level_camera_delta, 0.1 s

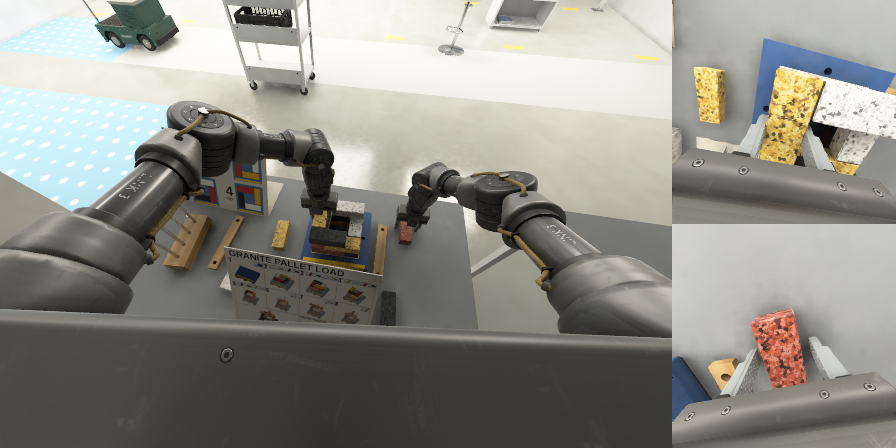R 283 782 458, 0 100 0, 98 0 -17, 68. L -51 655 427, 0 100 0, 99 0 -15, 45. Base. Camera 802, 0 86 52, 100 0 0

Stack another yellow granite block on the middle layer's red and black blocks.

R500499499500500500460 L500500499500500500513 B500500500
